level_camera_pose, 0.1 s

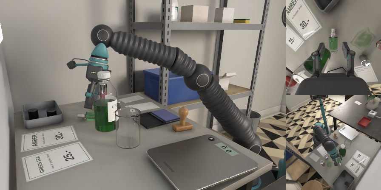R -177 256 698, -18 96 -20, 7 21 97, 53. Camera 317, 0 30 95, 100 -1 0
R456564424482596480507521597053

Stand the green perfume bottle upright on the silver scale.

R454568423489597480508521597048
